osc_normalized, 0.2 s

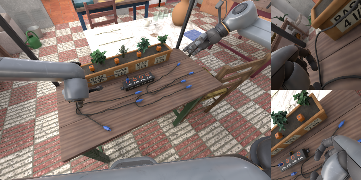R 574 -302 1010, -37 85 -38, 61 -9 -79, 13, tips 18 26 108, 26 67 109, 6 44 75, -13 40 67. L 444 260 835, -9 20 -98, -79 -61 -6, 14, tips 17 -25 108, 26 -67 109, 6 -44 75, -13 -40 67. Base. Camera 123 -7 1331, 60 -6 -80, -10 -100 0

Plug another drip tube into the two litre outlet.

[0.000, 0.000, 0.000, 0.000, 0.000, 0.000, 0.72, 0.000, 0.000, 0.000, 0.000, 0.000, 0.000, 0.000, 0.000, 0.000, 0.000, 0.000, 0.000, 0.009, -0.019, -0.120, 0.036, 0.008, -0.001, 0.71, 0.000, 0.000, 0.000, 0.000, 0.000, 0.000, 0.000, 0.000, 0.000, 0.000, 0.000, 0.000, 0.000, 0.000, 0.000]
